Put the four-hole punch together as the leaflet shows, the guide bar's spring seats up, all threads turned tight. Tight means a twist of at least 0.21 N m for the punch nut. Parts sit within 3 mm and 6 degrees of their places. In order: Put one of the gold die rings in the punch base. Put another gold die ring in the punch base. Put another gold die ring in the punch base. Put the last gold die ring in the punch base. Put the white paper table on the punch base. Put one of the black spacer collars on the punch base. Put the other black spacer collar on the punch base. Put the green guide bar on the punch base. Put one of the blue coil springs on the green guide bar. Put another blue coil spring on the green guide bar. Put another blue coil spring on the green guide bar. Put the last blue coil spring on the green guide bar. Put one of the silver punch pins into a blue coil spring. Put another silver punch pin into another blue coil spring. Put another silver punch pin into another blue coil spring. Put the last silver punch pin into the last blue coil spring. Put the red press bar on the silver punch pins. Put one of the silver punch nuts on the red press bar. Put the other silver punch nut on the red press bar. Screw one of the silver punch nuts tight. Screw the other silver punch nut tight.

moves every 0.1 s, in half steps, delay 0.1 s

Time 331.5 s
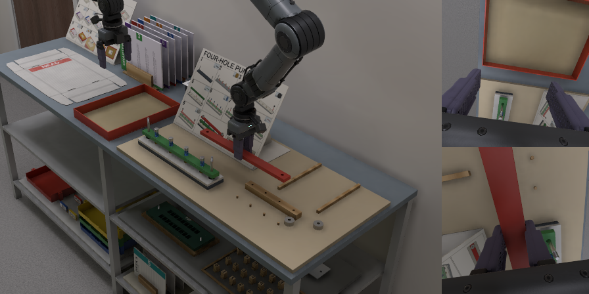C533 R518756641500600500426500433029e548635585 L409726742500600500574500567094e353616787

R413488558
R413490556
R413492556
R413494556
R415498558e469560549
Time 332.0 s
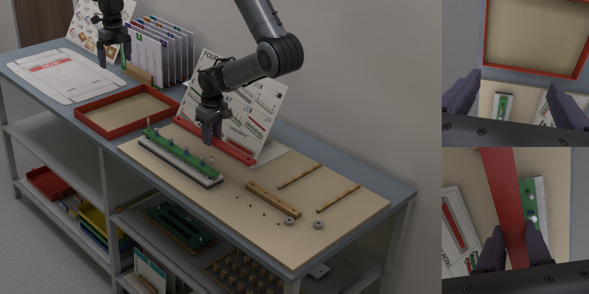C533 R494753656500600500426500432029e538651590 L409726742500600500574500567094e353616787

R413502558e471560560
R415504556e471558567
R425508547e470548561
R443514538e471538550
R466518523e478524530
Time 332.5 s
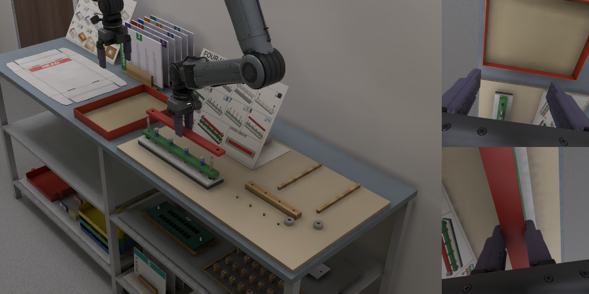C533 R472755671501600500426500432029e529667607 L409726742500600500574500567094e353616787

R484516510500500502500e487512513
R496508501e495502503
Re498500500
hold
hold
R502504501
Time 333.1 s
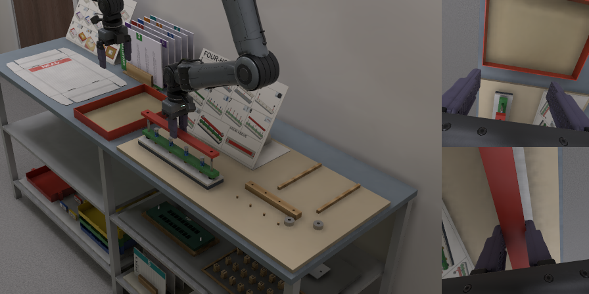C533 R468758673500600500426500432029e526670611 L409726742500600500574500567094e353616787

R502508501
R500508502
R498504500
R498502500
R500502498
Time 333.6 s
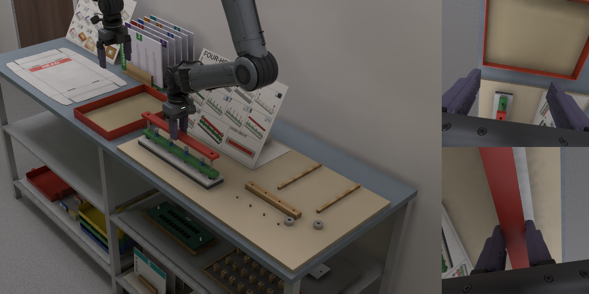C533 R469760673500600500426500432029e525670611 L409726742500600500574500567094e353616787

R500502498
R500502500
hold
hold
hold
R500502502492500502500
